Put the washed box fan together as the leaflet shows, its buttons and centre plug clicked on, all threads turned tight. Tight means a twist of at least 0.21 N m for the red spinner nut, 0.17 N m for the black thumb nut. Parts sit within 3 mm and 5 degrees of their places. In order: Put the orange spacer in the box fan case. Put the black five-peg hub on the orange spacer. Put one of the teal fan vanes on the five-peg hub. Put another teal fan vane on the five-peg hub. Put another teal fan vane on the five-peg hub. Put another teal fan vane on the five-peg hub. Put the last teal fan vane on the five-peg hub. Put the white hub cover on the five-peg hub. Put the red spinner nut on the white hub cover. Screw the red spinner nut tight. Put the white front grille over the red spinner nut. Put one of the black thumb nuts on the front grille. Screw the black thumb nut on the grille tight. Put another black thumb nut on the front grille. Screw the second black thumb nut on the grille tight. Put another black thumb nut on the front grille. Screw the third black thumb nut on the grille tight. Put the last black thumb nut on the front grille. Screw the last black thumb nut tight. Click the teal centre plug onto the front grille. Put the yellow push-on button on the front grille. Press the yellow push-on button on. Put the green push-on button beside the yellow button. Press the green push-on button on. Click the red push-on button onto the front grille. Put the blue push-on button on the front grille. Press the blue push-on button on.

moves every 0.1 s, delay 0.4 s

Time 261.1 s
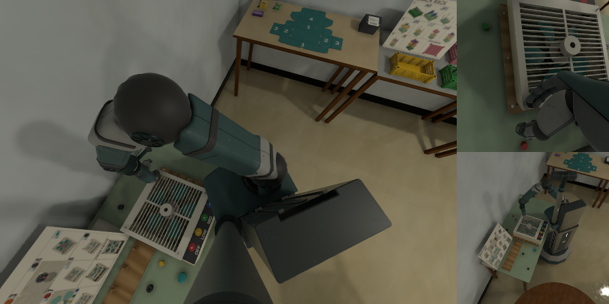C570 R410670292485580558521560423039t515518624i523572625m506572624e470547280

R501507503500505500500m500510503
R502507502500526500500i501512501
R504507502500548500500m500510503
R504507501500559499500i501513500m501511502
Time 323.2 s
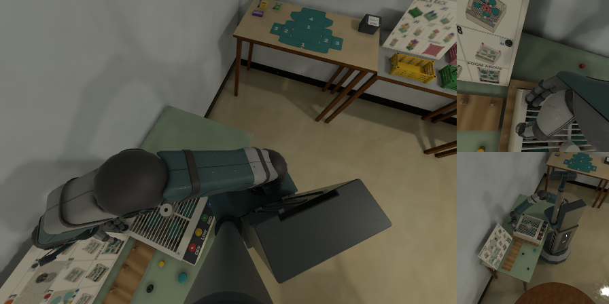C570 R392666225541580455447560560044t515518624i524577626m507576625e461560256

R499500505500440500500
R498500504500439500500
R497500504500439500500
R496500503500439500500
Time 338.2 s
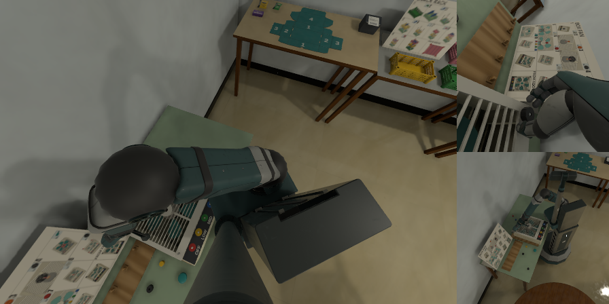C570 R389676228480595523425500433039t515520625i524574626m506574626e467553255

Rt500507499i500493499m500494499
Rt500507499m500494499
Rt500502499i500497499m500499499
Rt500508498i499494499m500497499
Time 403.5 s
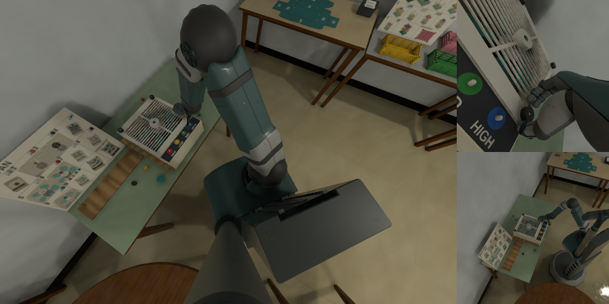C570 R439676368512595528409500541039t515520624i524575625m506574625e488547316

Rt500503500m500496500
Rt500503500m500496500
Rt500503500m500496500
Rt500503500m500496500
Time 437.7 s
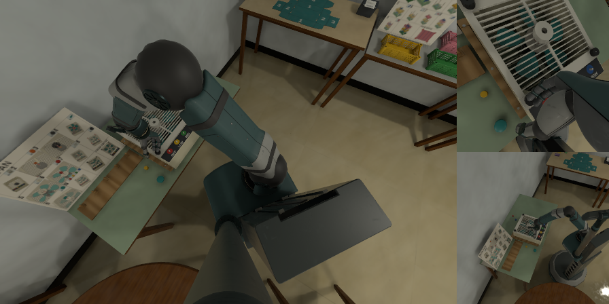C570 R408666309492580440510560579044t515518625i524577626m506577626e474547295

R503500504500440500500
R502500505500439500500
R501501505500439500500
R500500505500439500500
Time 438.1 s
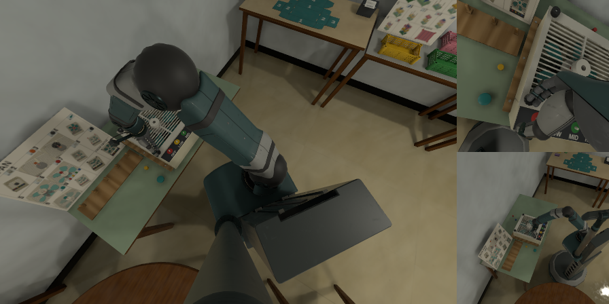C570 R412666311541580456445560558043t515518625i524576626m506576626e472549296

R498500505500439500500
R498500505500439500500
R497500504500440500500
R496500503500440500500
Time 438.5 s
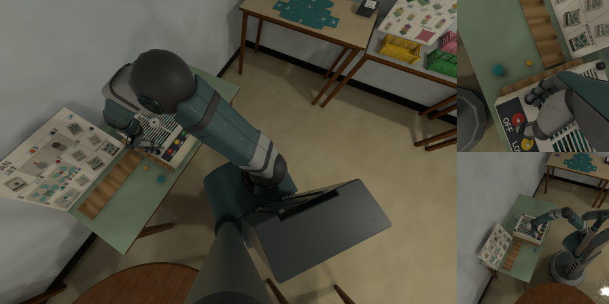C570 R413666314560580504420560495043t515518625i524576626m506576626e470551295

R495500502500439500500
R495500501500439500500
R495500499500439500500
R495500499500440500500
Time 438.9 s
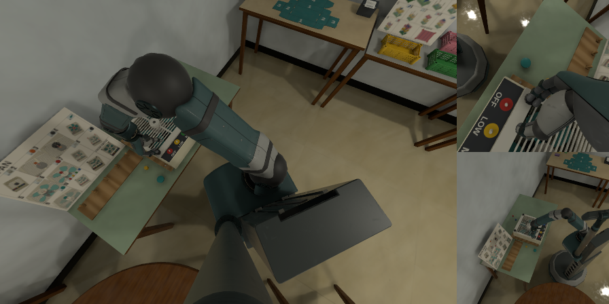C570 R411666318535580549454560435043t515518625i524576626m506576626e469551293

R496500498500440500500
R497501497500444500500
R498509498500464500500
R499516499500490500500
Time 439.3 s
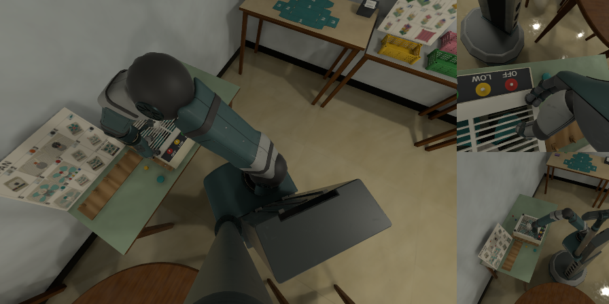C570 R407666319484580558521560423043t515518625i524576626m506576626e470549292

R501514501500522500500
R502507503500547500500
R502506504500559500500i500505501m501505501
R503506504500562500500i500507501m501506502
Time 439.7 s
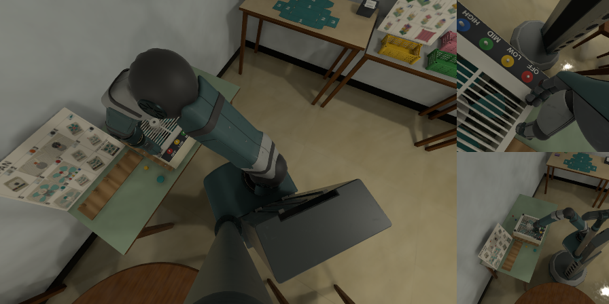C570 R404668317449580532568560458043t515518625i524576626m506576626e471548292

R504506503500562501500i500508501m501507502
R504505503500558501500i500509501m501508502
R502505502500538500500i500510501m501509503
R501506502i500511501m501509503
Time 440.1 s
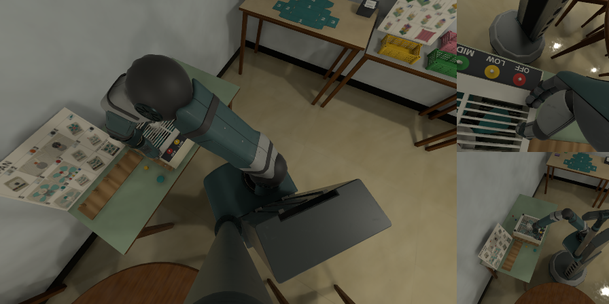C570 R406670318472580553537560429038t515518625i524571625m506572624e469550292

Ri500511501m500510503
R500506502500501500500i501512501
R500506502500505500500i501513501m500511503
R502507501500525500500m500511503
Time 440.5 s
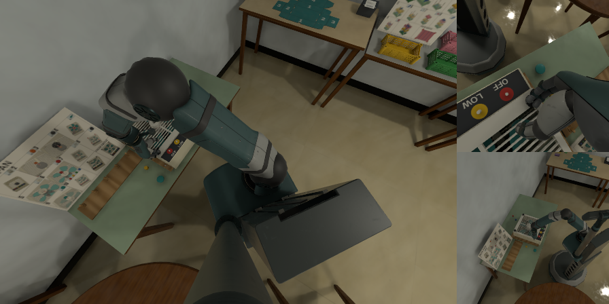C570 R409670318516580558479560423039t515518625i523572625m507573624e467552293

R503507500500548500500i501513501m500512503
R504507499500560499500i501514501
R503507498499562499500i501515501m500513503
R502507497500562500500i501515501m500513503
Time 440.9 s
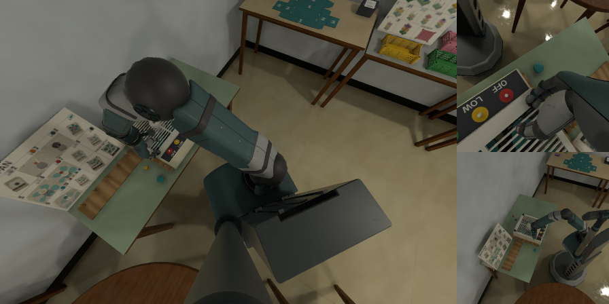C570 R409669318518580557476560424040t515518625i523573625m507573624e467552293

R501507497500562500500i501516501m500514503
R500507496499562499500
R499507496499562499500i502517501m500514503
R498507497499562499500m500515503
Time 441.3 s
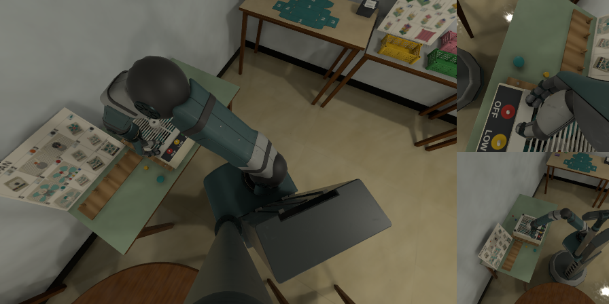C570 R412669316553580529430560462040t515518625i523573625m507574624e467553295

R498507497499562499500i502517501
R496508498499562499500i502518501m500515503
R496508498499562499500i502518500m500515503
R495508499499563499500m500516503
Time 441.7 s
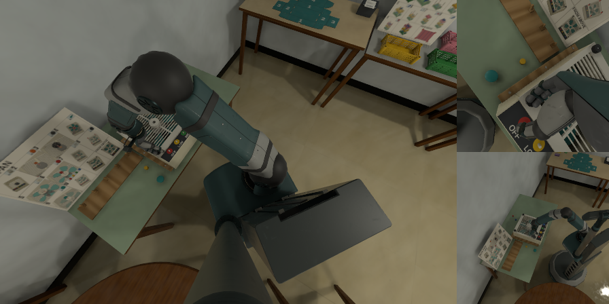C570 R412669312555580478425559530041t515518625i523574625m506574625e468551297

R495508500499563499500i503519500
R495508501499562499500
R496508502499562499500m500516502
R496509503499562499500i504519500m500516502
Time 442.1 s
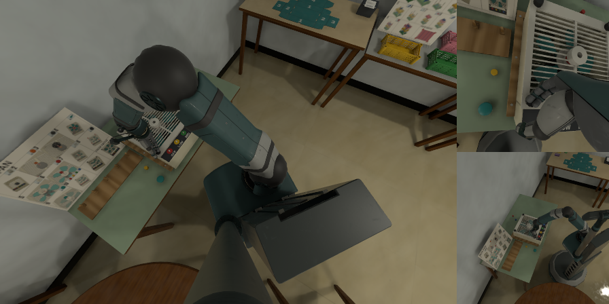C570 R409669310517580443475560576041t515518625i523574626m506575625e471549297

R497509504499561499500m500516502
R498509505499562500500m500516502
R499507505500558500500
R499500503500537500500i504519499
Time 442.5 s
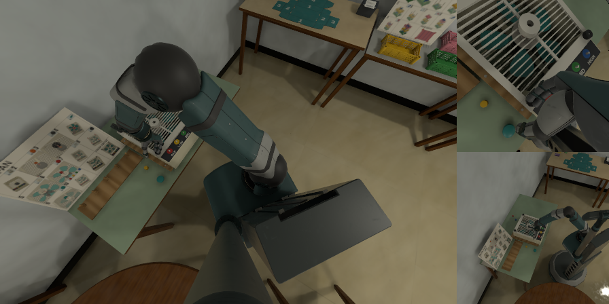C570 R405669310466580450544560567042t515518625i523575626m506575626e472547295

R500492501500511499500i504518499
R502493499500479500500
R502497497500454500500i502506500m500504500
R502499496500443500500i498489501m500491499
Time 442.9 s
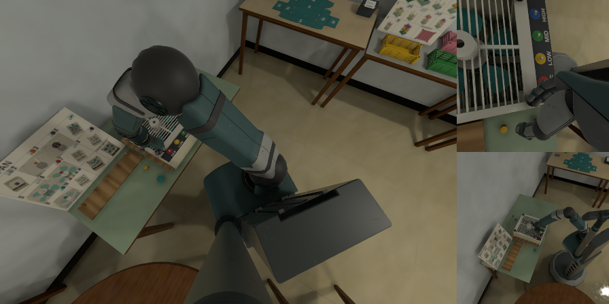C570 R403669314440580493579561509044t515518625i523576626m506577626e472547293

R502500496500440500500i497484501m500488498
R504500496500439501500i497486500m500489498
R505500497500439501500m500494499
R505500498500439500500i499497500
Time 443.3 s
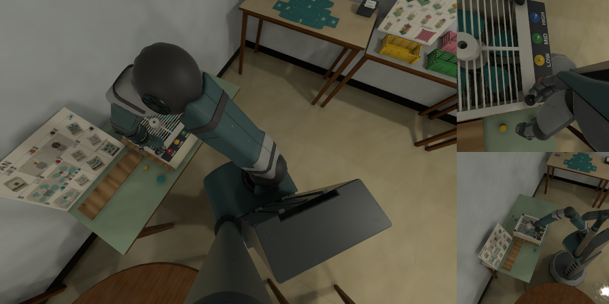C570 R404666313443580480576560526059t515518625i527594625m506590627e474546293

R505500499500440500500
R505500501500440500500i500499500m500499500
R506500502500439500500
R505500503500439500500
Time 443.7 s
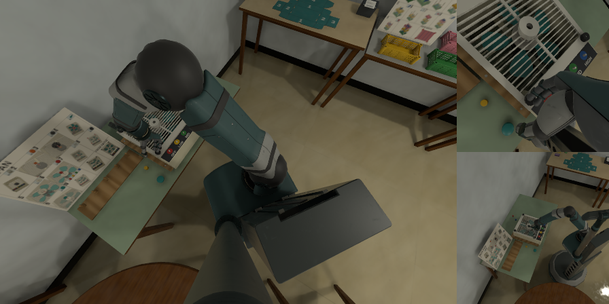C570 R407666310479580444528560575045t515518625i524578626m506578625e474546295

R504500503500439500500
R503500504500440500500
R502501505500440500500
R501501505500439500500
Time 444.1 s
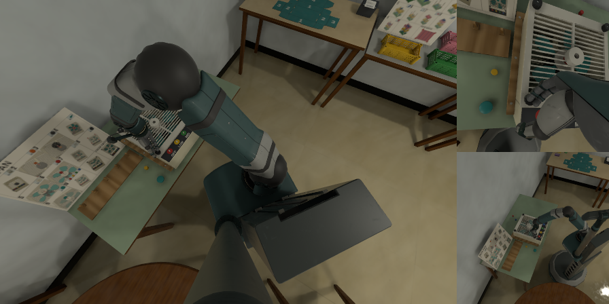C570 R411666310530580448460560569043t515518625i524576626m506576626e472548296

R500500505500439500500
R498499505500439500500
R498500505500440500500
R497500504500440500500
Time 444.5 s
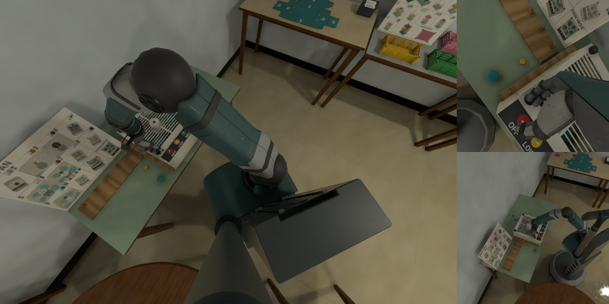C570 R413666313559580491421560512043t515518625i524576626m506576626e470550296

R496500503500439500500
R495500502500439500500
R495500501500440500500
R495500500500440500500
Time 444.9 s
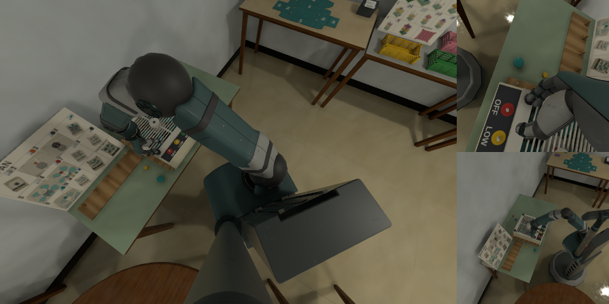C570 R412666317545580540441560447043t515518625i524576626m506576626e469551294

R496500499500440500500
R496500497500439500500
R496500497500443500500
R498500498500464500500
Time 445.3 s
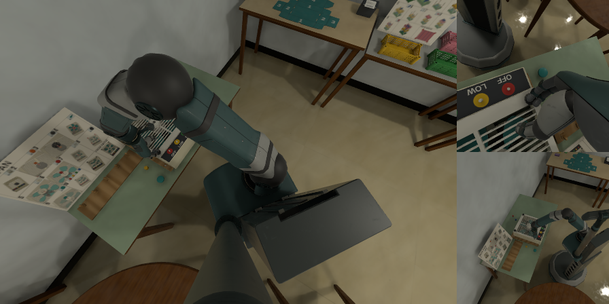C570 R408666319497580560504560420043t515518625i524576626m506576626e470549292

R499500499500486500500
hold
hold
R500509500
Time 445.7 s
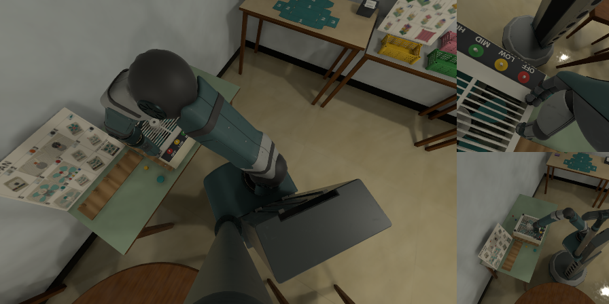C570 R405666317452580537563560451043t515518625i524576626m506576626e472547291

R501517501500505500500
R502514502500525500500
R503507503500547500500
R502506504500558500500i500506501m501505502
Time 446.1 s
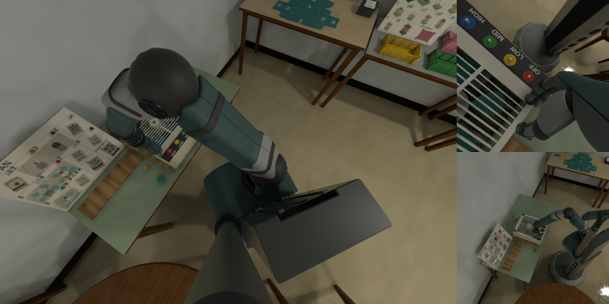C570 R404666317448580531569560460043t515518625i524576626m506576626e472547291

R503506504500561500500i501507501m501506502
R504506503500562501500i501508501m501507502
R504506502500562500500i501509501m501508502
R505506501500562500500i500511501m500509503
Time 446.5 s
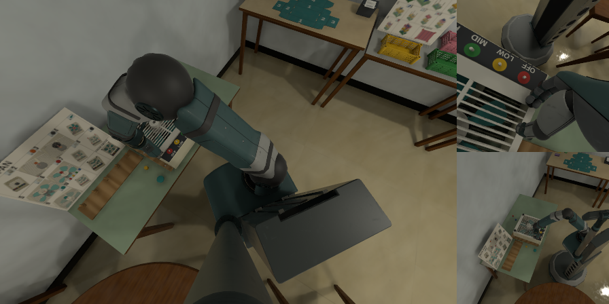C570 R405670318461580546551560439038t515518625i523571625m506572624e469550292

R505506500500562500500i500512501m500510503
R505506499500561500500i500513501m500511503
R504506498500562500500i501513501m501512503
R503506498500562500500i501514501m501512503
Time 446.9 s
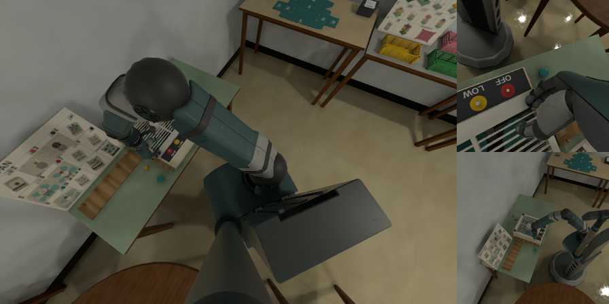C570 R409670318511580559485560421038t515518625i524571625m506572624e467552293

R502506497500562500500i501514501m501513503
R501506496499562499500i501515501
R500506496499562499500i501516501m500513503
R499507496499561499500m500514503
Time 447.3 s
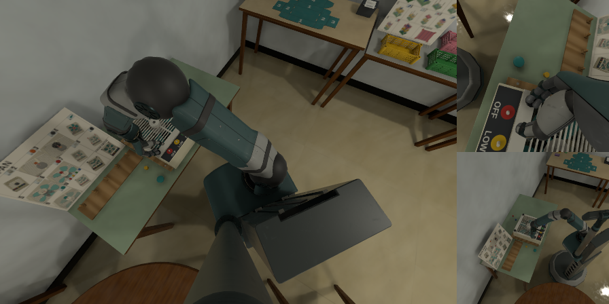C570 R412670316552580529430560462039t515518625i523572625m506573624e467553295

R498507496499561499500i502516501
R497507497499562499500i502517501m500515503
R496507498499562499500
R496507499499561499500i503518500m500515503
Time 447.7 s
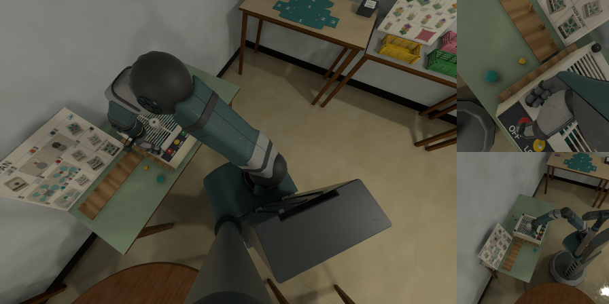C570 R412670312555580477426559531040t515518625i523573625m507574624e468552297

R495508500499561499500m501516503
R495508501499562499500i503518500
R495508502499562499500i503518500
R496508503499561499500m501517503
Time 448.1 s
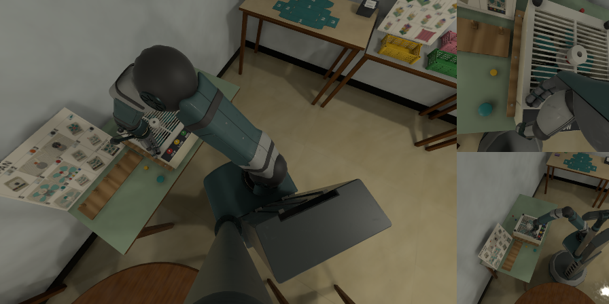C570 R409670310517580443476560577041t515518625i523574625m506574625e471549297

R497508504499561499500i504518501
R498508505500561500500
R499507505500557500500
R499500504500537500500i504518500
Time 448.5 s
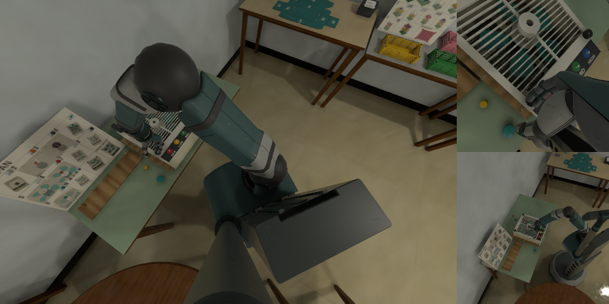C570 R405669310466580450544560566042t515518625i523575625m506575625e472548295

R500493502500511500500
R502493499500479500500i503514499
R503497497500454500500i501507499m500505499
R502500496500442500500i499494500m500499499
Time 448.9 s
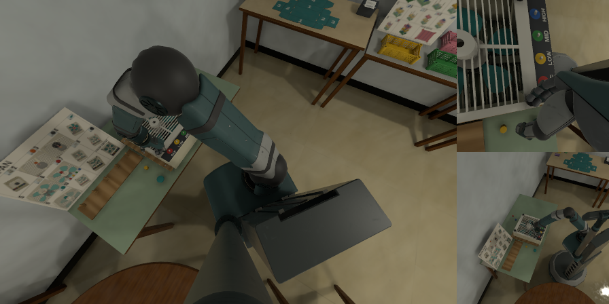C570 R403669314440580493579560510044t515518625i524576626m507577626e472547293

R502500496500439500500i497486500m500493499
R504500496500439500500i497486500m499489499
R505500497500439501500i498491500m499489499
R505500498500439501500i499496500m500493499
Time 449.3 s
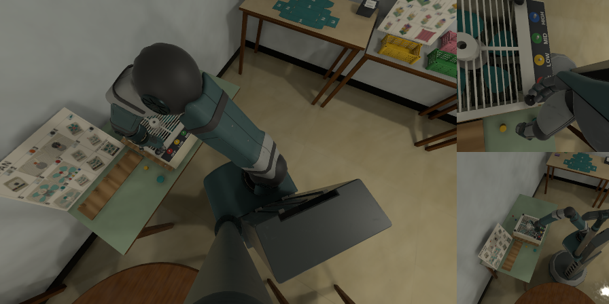C570 R404666313443580481576560526058t515518625i527592625m507590628e474546293

R505500499500439500500m500496499
R505500501500439500500
R506500502500439500500
R505500503500440500500
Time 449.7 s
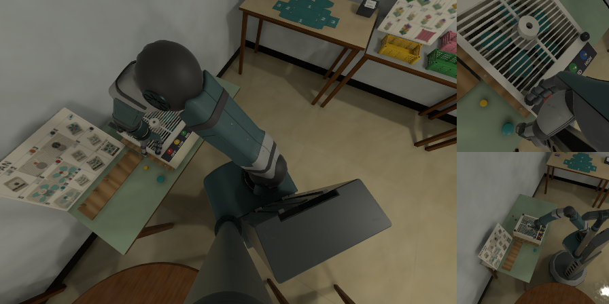C570 R407667310479580444528560575046t515518625i524578626m506580626e474547295

R504500503500440500500
R503500504500440500500
R502500505500439500500
R501500505500439500500
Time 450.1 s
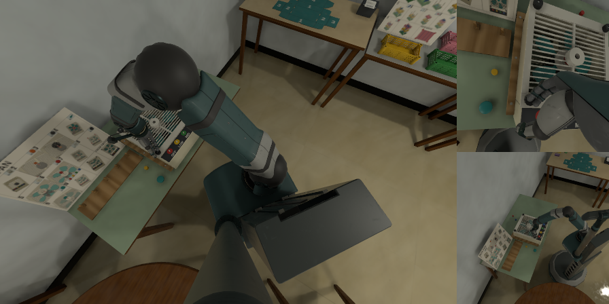C570 R411667310531580448459560569043t515518625i524577626m506576625e472549296

R500500505500439500500
R498500505500439500500
R498500505500444500500
R499500503500464500500
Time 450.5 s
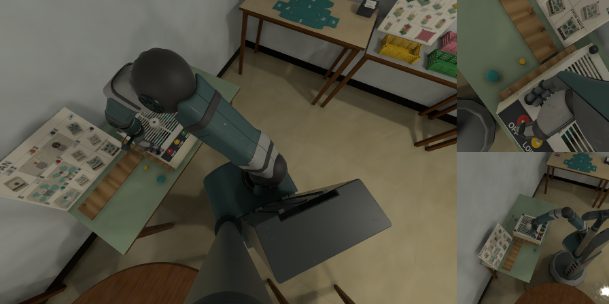C570 R413667313559580491421560512043t515518625i524577626m506576625e470551296

R500500501500486500500
hold
hold
R498500501500476500500
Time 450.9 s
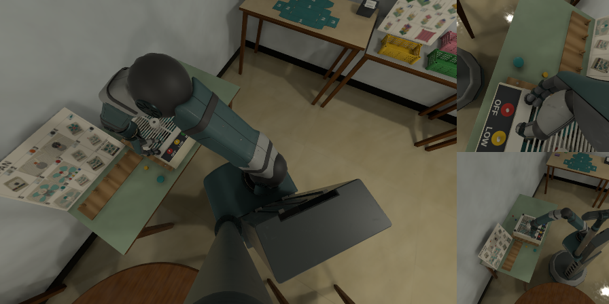C570 R412667317546580539439560448043t515518625i524577626m506576625e469551294

R496500502500451500500
R495500501500440500500
R496500501500440500500
R496500500500440500500
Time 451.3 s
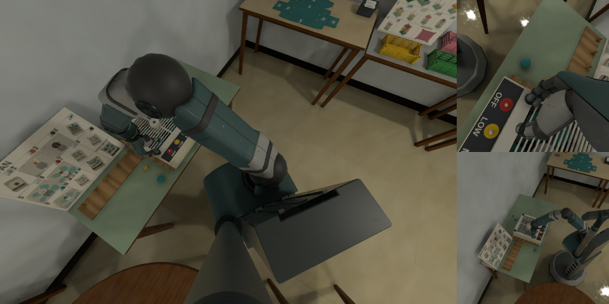C570 R412667318540580545446560441043t515518625i524577626m506576625e469551294

R495500499500440500500
R495499497500439500500
R496501497500443500500
R498509498500464500500
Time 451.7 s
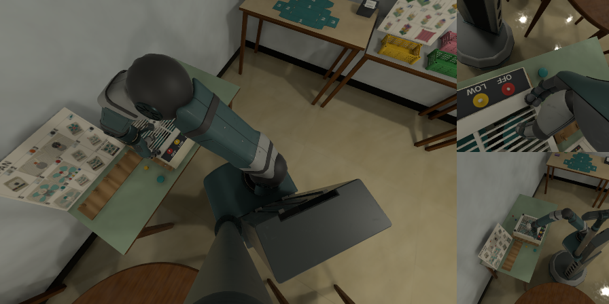C570 R408667319497580560504560420043t515518625i524577626m506576625e470550292

R500517499500491500500
R501514501500522500500
R502507503500547500500
R502506504500559500500i501506501m500505502
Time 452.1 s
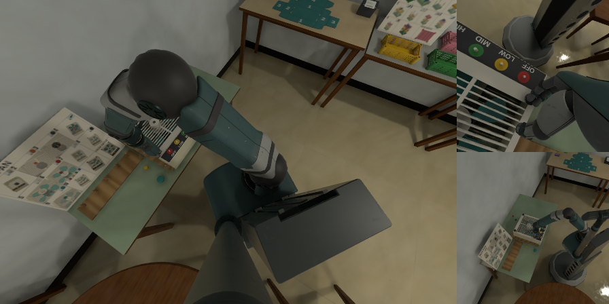C570 R405667317452580537563560451043t515518625i524577626m506576625e472547291

R503506504500562500500i501507501m500506502
R504506503500562501500i501508501m500507502
R504505502500562501500i501509501m500508503
R504506501500562500500i501510501m500509503
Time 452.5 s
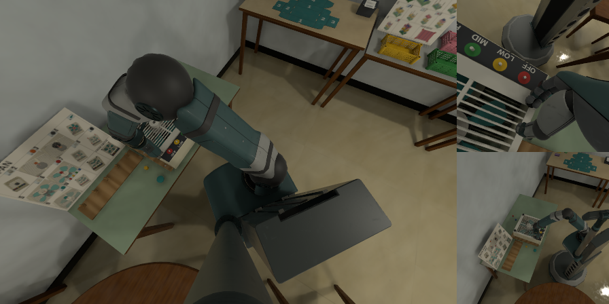C570 R405670318461580546552560439039t515518625i523571625m506572624e469550292

R504506501500562500500i501511501m500510503
R504506499500562500500i502512501
R504506499500562500500m501511503
R503506498500562500500i502513501m501512503
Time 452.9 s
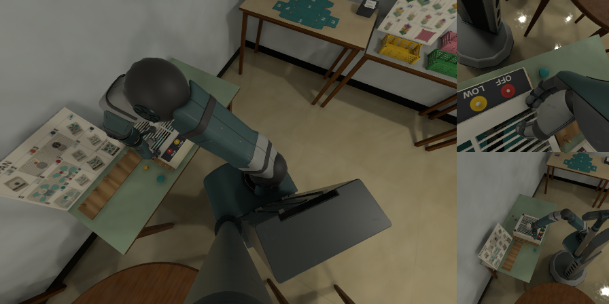C570 R409670318511580559486560421039t515518625i523571625m506572624e467552293

R502506497500563500500i501513501m500512503
R501507496499562499500i501514501m500513503
R500507496499562499500i501515501
R499507496499562499500m500514503
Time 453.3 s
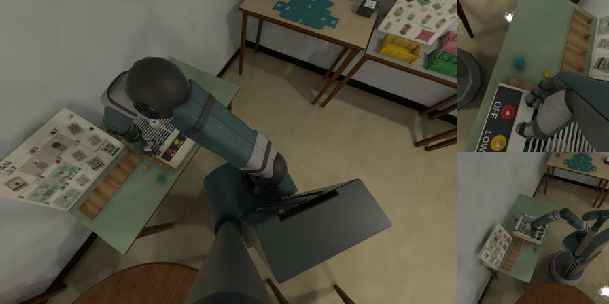C570 R412670316552580529430560461040t515518625i524572625m507573624e467553295

R498507497499562499500i501516501
R497507497499562499500i501516501m500515503
R496507498499562499500i502517501m500516503
R496507499499562499500i502517501m500516503
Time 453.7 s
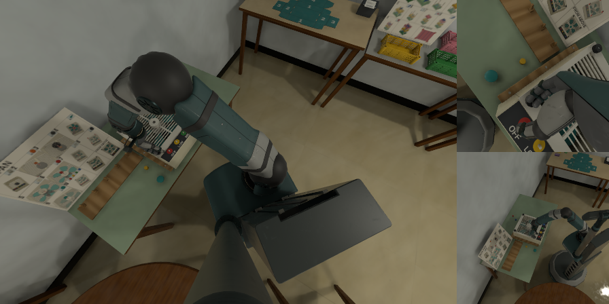C570 R412670312555580478425559530040t515518625i524573625m507573624e468552297

R496507500499563499500i502517501m500516503
R496508500499562499500i502517500
R496509500499562499500i503517500
R497510501499562499500m500513503
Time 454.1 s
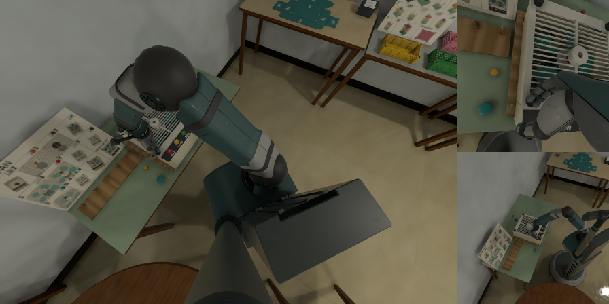C570 R409670310517580443475559576041t515518625i523574625m506574625e471550297

R497510501499562499500
R497510501499562499500m499511503
R498509501499558499500i502514500
R498501500500538500500m499510503
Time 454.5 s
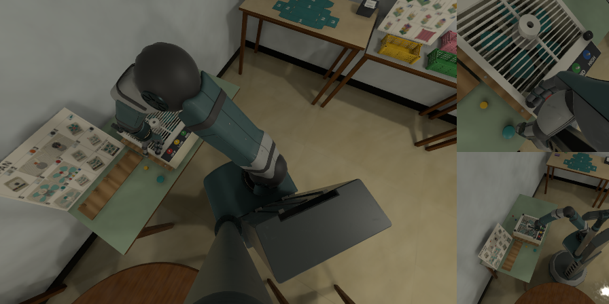C570 R405669311466580450543560567045t515518625i523577626m507578625e472548295

R498493499
R499494499i501510500m498506502
R501497500i500504500m499501501
Ri499493500m500491498
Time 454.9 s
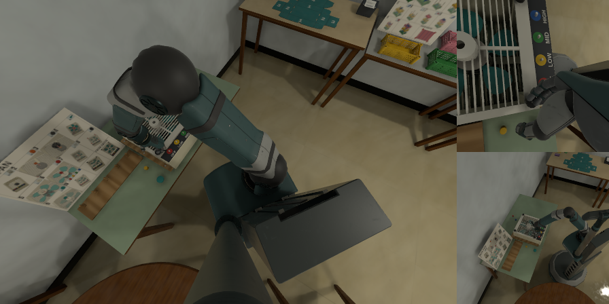C570 R403669314440580492579560510045t515518625i524577626m507579625e472547293

R500500500500501500500i498488500m501490497
R500500500i498488499m501492497
hold
R500500501500499500500t500502500i500495500m500496500
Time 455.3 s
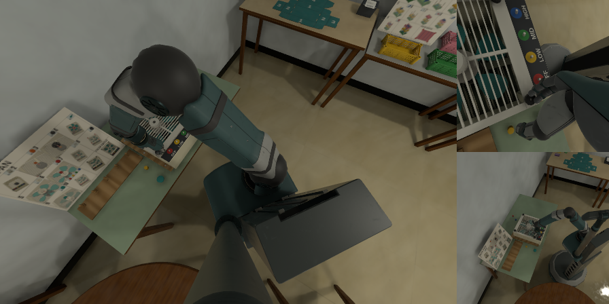C570 R404667314440580500580560500056t515518625i526590626m506587628e473546292

R501498501501493502500t500506499i500497500m500496499
R503496501501485503500t500502500m500497500
R505495501503473506500t500509499i499495499m500496499
R506496502505461508500t500499500i500499500m500500501
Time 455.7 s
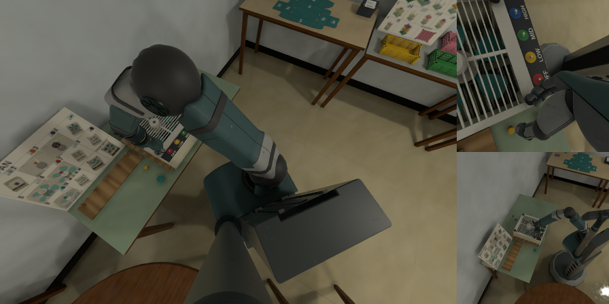C570 R404667314440580501580560499044t515518625i524577625m507577625e473546292

R506497502508453508500
R505498503511449508500m500501500
R504503502514447507500
R503507501516447506500
